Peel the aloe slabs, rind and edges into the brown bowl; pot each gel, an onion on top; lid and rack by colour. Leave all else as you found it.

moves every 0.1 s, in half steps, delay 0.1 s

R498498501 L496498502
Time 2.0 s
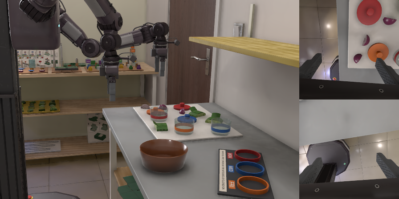C515 R463589586500600500519500402110e438473533 L513582678500600500519500402110e427552687

hold
L504494503503500496500
L511486503504502491500
L516480505509502487500
R496498502 L524474503513502482500
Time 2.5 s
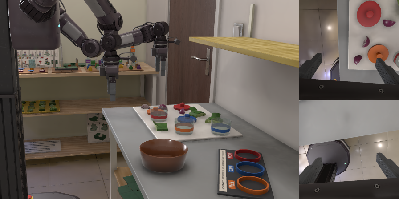C515 R463589586500600500519500402110e438473533 L515580679504600503518502402110e428552688

L530466501515504477500
L535460498516506474500
L537456493519510470500
L537452485519512468500
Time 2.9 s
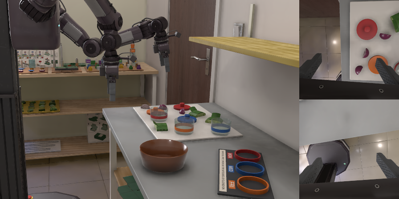C515 R463589586500600500519500402110e438473533 L523572678522596515515511402110e430551693

L536452477518514466500e516482528
L532454470520518465500e516480532
L527460464520524465500e513480538
L521466458519530468500e514476545
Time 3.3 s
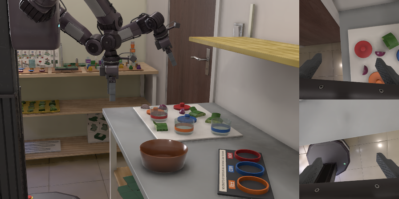C515 R463589586500600500519500402110e438473533 L531563672549584524508524403110e432547700

L515472459520536469500e515472551
L508482462520540474500e515466560
L500494473521546480500e511456571
L492502493525552487500e509442583
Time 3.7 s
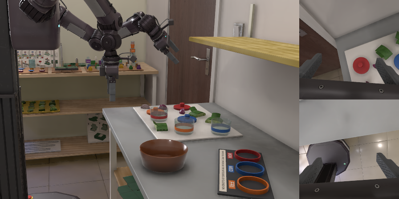C515 R463589586500600500519500402110e438473533 L534558663572567519487540409110e435540714

L485504523529556496500e504430595
L479502551531554504500e494422598
L468504575531550513500e483416594
L453512589528544519500e471416589
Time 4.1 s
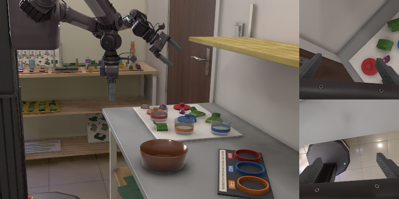C515 R463589586500600500519500402110e438473533 L532559667578563505459557429110e434528730

L437520602524536526500e460422584
L421526610521530532500e451428572
L407526613516524537500e445432564
L397526611511518539500e441436557
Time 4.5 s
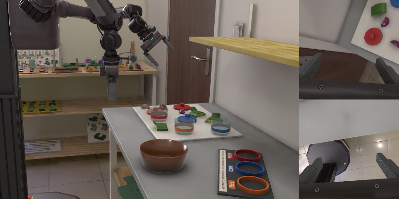C515 R463589586500600500519500402110e438473533 L516565692562578497428555458110e422507753

Re504504503 L388522602507512539500e438448550
L386518590501508538500e434462543
L387514573496506536500e440468533
Re505496506 L390510558492502533500e444474526
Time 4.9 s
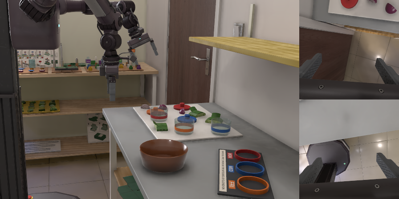C515 R463589586500600500519500402110e437474533 L492570714537593495412533467110e407498763

L398506543490500530500e448480522
L410502530489500526500e458486515
L421502522489500523500e465490511
L438500514489500519500e474492506
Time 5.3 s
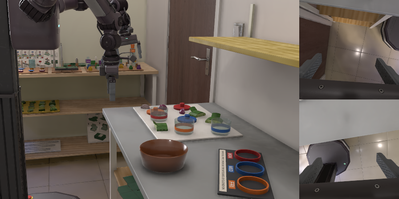C515 R463589586500600500519500402110e438473533 L470572723516598488407510465110e395494768

L452498507491500513500
L468498503495500507500
L482498500497500504500
hold
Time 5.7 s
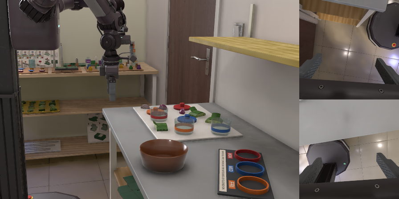C515 R463589586500600500519500402110e437473533 L461572725507598482406500465110e390495769

hold
hold
hold
hold
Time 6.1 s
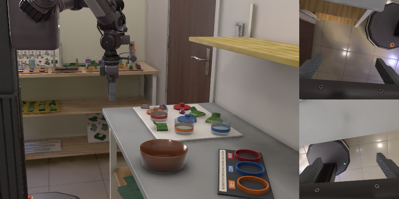C515 R463589586500600500519500402110e437473533 L461572725507598482406500465110e390495769

L497496499
hold
L497498499
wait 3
R498498496
R501498493
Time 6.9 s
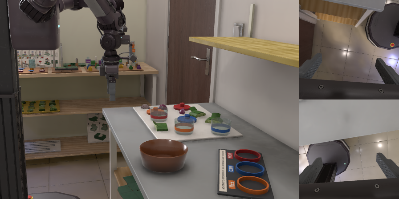C515 R463589586500600500519500402110e437473533 L461571725507598482406500465110e390495769

R503496489499500498500
R506492486498502496500e495492498
R510490479e491492496
R510490475498500496500e487494493
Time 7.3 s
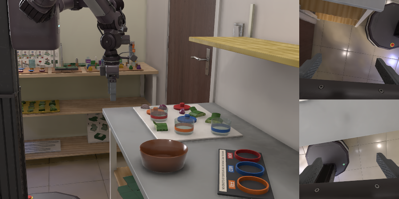C515 R464588584501600499518499402110e436473532 L461571725507598482406500465110e390495769

R510488472498500496500e484494490
R510488468498502496500e480496488
R513486464500502496500e475496486
R513486464500502496500
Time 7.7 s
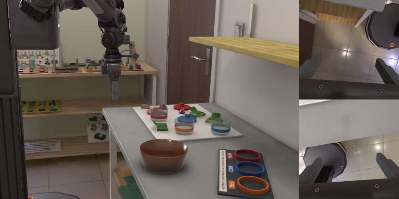C515 R467586578503600499517498402110e431472529 L461571725507598482406500465110e390494769

R510486463
R508486462500500496500
R508486462e469502482
R507488465501500497500
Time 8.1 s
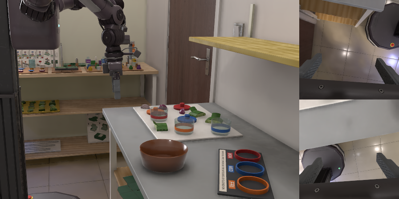C515 R470583569507600499517498401110e422473523 L461572725507598482406500465110e390494769

R504488469504500498500
R502490472505498497500e468518481
R501494475505496497500e469526478
R499498480507494496500e469530480
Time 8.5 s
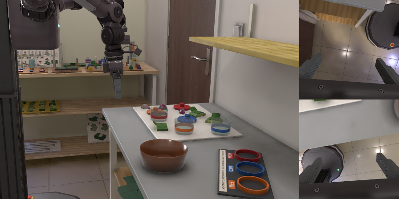C515 R472581562509600502518501402110e414476519 L461571725507598482406500465110e390494769

R496500488508492498500e472532481
R496502497511490499500e477538482
R497504504511488499500e483542484
R498504510511486499500e486544485
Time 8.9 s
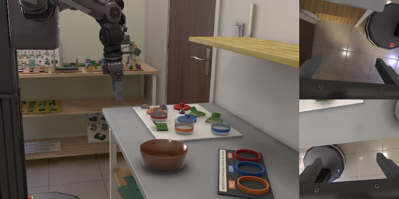C515 R472581560509599509523507403110e409481516 L461571724507598482406500465110e390494769

R500506518511484499500e490548485
R501506524512482496500e498550492
R502506530512478496500e504552494
R503506537512476496500e508552494
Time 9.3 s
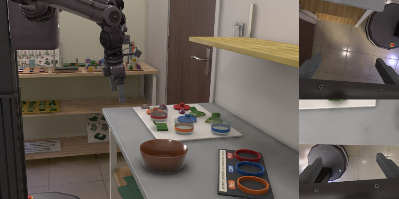C515 R472583565509598520537515408110e406493513 L461571724507598482406500465110e390495769

R505504540512474496500e518550500
R506502542510472497500
R507500544509470495500
R508498546508470494500
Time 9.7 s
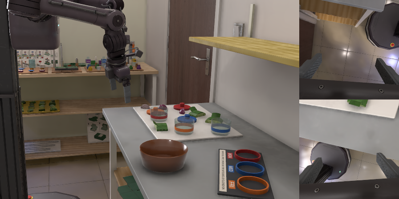C515 R474584574506595530556522420110e410501513 L461571724507598482406500465110e390494769

R508496546506468495500e533532508
R508494541504468494500
R509490540503468492500e538514512 Le504498498
R507490537501468493500e540506513
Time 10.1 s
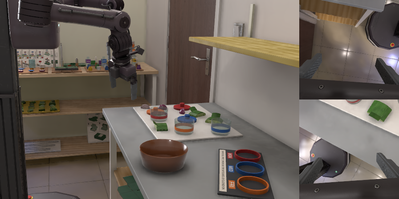C515 R476583582503594535573522435110e415506515 L461571724507598482406500465110e390494769

R511486535500466491500e543500514
R510486529498468492500e537498515
R510486524498470492500e537494515
R508486521496470493500e538490517
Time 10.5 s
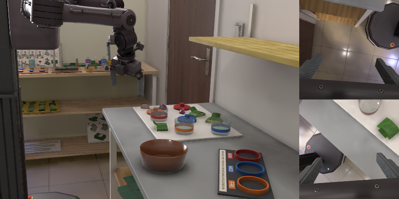C515 R479581590499594535589516457110e425506518 L461571725507598482406500465110e390495769

R510484515494472492500e536488518
R510484511494474492500e531486516
R508486507494476492500e525482514
R509486504492478493500e527484518
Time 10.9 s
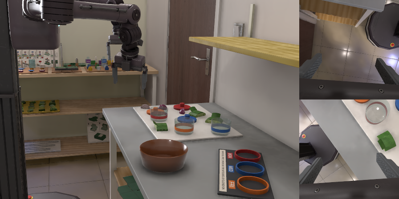C515 R481578593498595530597510477110e431502521 L461571725507598482406500465110e390494769

R509486500493480495500e523482515
R508486498493482495500e520480512
R508486498493486495500e518480513
R505488497494488496500e516482510
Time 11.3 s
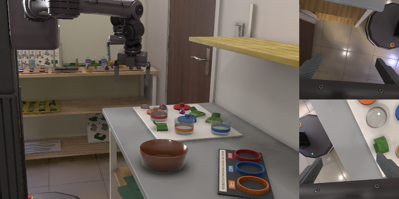C515 R484575594498597524600504491110e435498524 L461571725507598482406500465110e390495769

R504488495495488496500e512486510
R504490495495490496500e510484511
R504492495496492497500
R503492496496494497500
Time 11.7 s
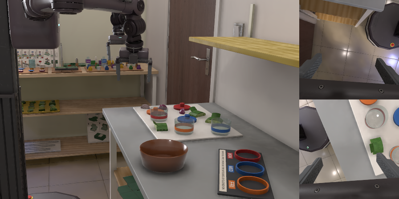C515 R485573593499598521600501499110e436495525 L461572725507598482406500465110e390495769

R501494497
hold
hold
hold
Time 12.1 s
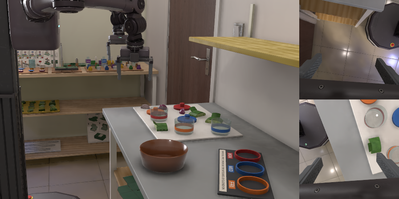C515 R486572592499598519600500501110e436495525 L461571725507598482406500465110e390495769

hold
hold
R496498500
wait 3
R497502499 L497502499
R497512499e506510504 L497512499e507508496
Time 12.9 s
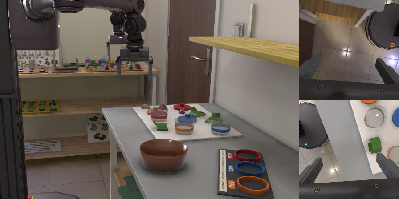C515 R486572592499598519600500501110e436495525 L461572725507598482406500465110e390495769

R497528499e507524505 L497528499e507522496
R498542501e507534505 L500542500e509536495
R498546501e506540504 L500546500e505542497
R500540500e505540504 L497540499e504538498
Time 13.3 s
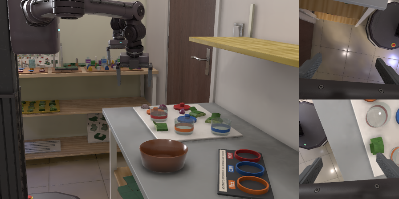C515 R486581593499598519600500501110e437502525 L461580724506598482406500465110e391502769

R497540499e504542503 L496540500e505540497
R496538500e504540503 L496536500e507540496
R497536499e505538504 L497536499e506538499
R499530498e505532504 L498530501e505534497
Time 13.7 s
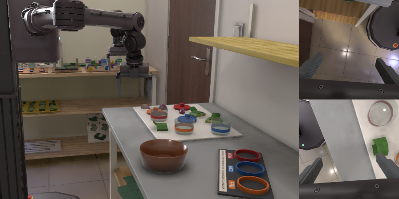C515 R486590592499598519600500501110e437511525 L461589724506598482406500465110e391511769

R497532499e505532504 L498532501e505534497
R498526501e505534504 L497528499e505532497
R498514501e505526504 L497514499e505524497
R497502499
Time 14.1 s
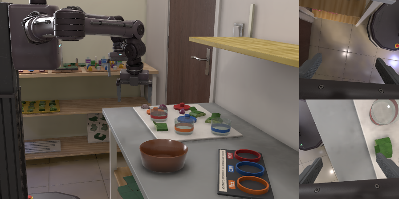C515 R486595592499598519600500501110e437516525 L461595725506598482406500465110e390516769

hold
hold
hold
R504504500498510501460
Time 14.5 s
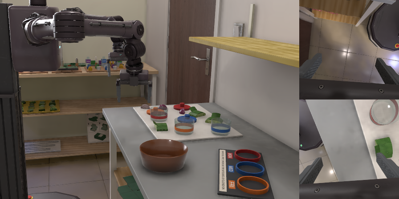C515 R486595592499598519600500501110e436518525 L461595725507598482406500465110e390517769

R511510499496526502460
R521516498496548500460
R531522495494566501500
R536528495496578500460
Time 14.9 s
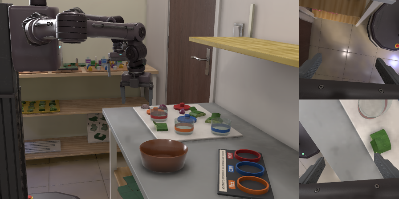C515 R490599592504599515595501467086e439519527 L461595725507598482406500465110e390517769

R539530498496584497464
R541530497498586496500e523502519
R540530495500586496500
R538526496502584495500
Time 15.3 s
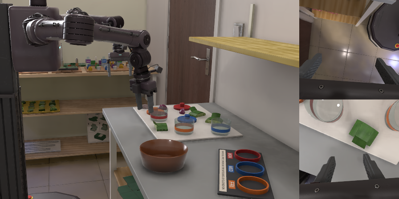C515 R500606591514599508555499417050e444520531 L461595725507598482406500465110e390518769

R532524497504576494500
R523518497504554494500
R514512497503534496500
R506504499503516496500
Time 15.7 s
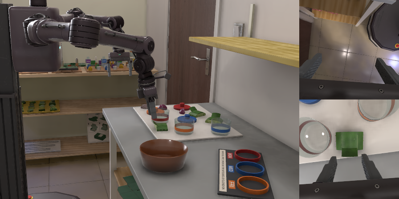C515 R506610591519598503515500401050e447523534 L461595725507598482406500465110e390518769

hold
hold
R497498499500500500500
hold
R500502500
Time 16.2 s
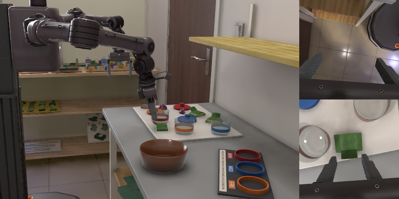C515 R506610591520598503513500401050e447523534 L461595725507598482406500465110e390518769

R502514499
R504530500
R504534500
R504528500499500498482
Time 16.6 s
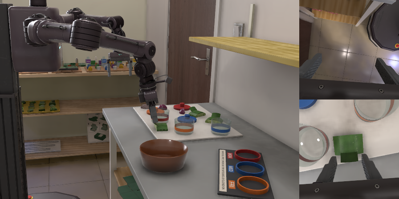C515 R507615591520598503513500401050e448525534 L461595725507598482406500465110e390518769

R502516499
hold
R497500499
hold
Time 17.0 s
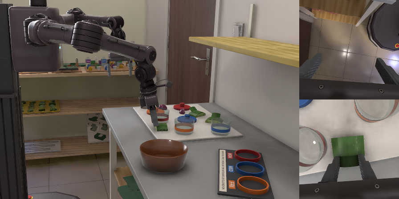C515 R508618591521598502513500401037e448526535 L461595725507598482406500465110e390518769

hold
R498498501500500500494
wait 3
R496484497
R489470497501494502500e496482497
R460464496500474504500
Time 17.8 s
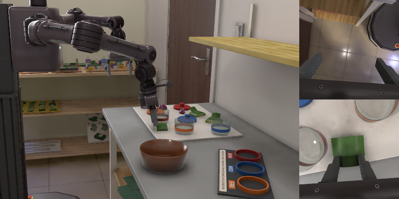C515 R508617591521598502513500401037e448526535 L461595725507598482406500465110e390518769

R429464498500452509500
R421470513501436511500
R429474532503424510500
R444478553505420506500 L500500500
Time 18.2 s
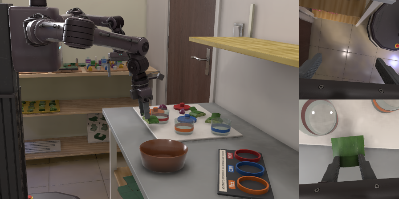C515 R493609592512599510551502414037e442522529 L460595724507598482406500465110e390518769

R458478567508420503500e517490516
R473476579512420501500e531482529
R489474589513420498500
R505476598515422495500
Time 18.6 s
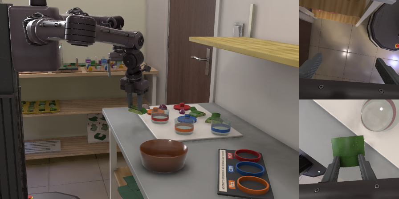C515 R486604608501598520591508460037e448519535 L461595724507598482406500465110e391517769

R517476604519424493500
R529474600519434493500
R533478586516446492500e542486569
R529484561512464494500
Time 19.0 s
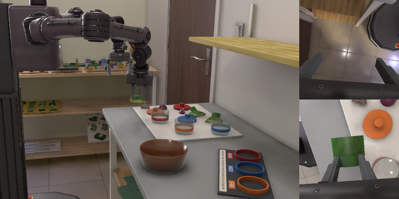C515 R491599630491595531599505513037e458517549 L461595725507598482406500465110e390517769

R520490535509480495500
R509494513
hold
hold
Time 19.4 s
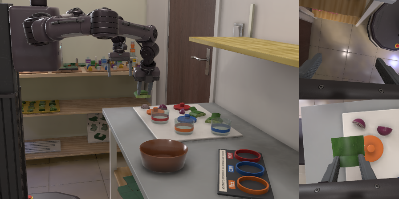C515 R495598637490593534596501527037e460516553 L461595725507598482406500465110e390518769

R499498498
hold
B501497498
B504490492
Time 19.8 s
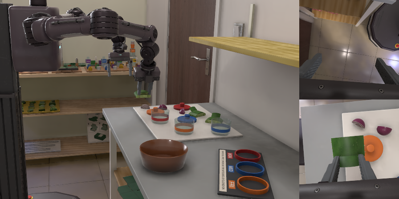C515 R495598637490593534596501527037e460516553 L461595725507598482406500465110e390518769

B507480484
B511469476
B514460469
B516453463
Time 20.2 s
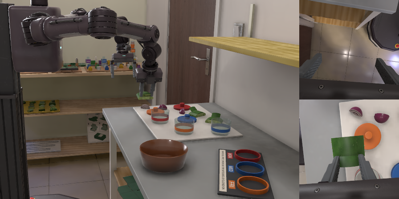C515 R500597621492594534598501521037e460517534 L471595710506598481405500470110e407517755

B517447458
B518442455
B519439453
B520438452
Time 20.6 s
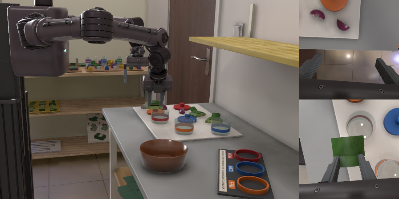C515 R508598580496593535600501508037e457517499 L491595672503598481401500483110e434518725

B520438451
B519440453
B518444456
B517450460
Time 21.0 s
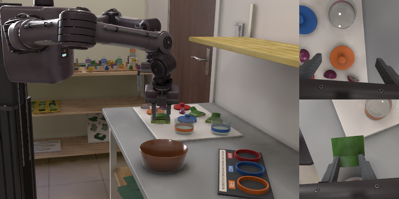C515 R511598534501593536600501493037e449516462 L508595628500598481400500498110e458518689

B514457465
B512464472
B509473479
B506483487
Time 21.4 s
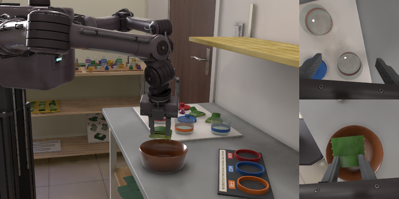C515 R509598502505593536599501483037e441516440 L515595596498598481400500508110e471518665

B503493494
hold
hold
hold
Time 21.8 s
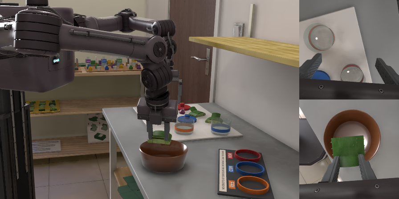C515 R508598498506593535598501482037e440516438 L516595592498598481400500509110e472518663

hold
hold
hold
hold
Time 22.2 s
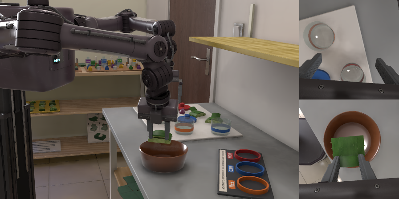C515 R508598498506593535598501482037e440516438 L516595592498598481400500510110e472518663

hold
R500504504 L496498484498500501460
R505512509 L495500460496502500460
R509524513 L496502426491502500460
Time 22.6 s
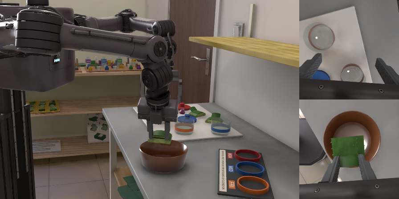C515 R509598499506593535598501482037e441517438 L516595589498598480400500510110e474518661

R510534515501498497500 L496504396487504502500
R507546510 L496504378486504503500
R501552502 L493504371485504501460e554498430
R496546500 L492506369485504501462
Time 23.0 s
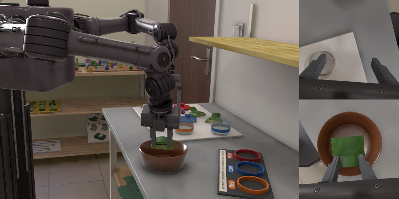C515 R511607501506593536598500483037e444522440 L515596566495596471401499512077e485517648

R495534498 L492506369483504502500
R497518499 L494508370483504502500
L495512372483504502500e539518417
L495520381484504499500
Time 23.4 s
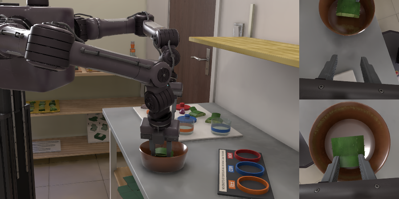C515 R511614501507593536598500483037e445524441 L514598537492591460401499516047e495521631

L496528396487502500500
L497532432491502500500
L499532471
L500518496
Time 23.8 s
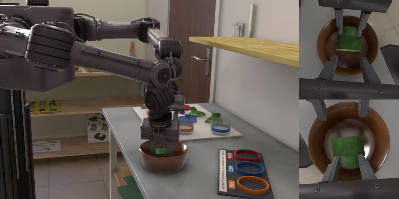C515 R511614501506593536598500483037e445524441 L513604518491588454402499518047e498525620

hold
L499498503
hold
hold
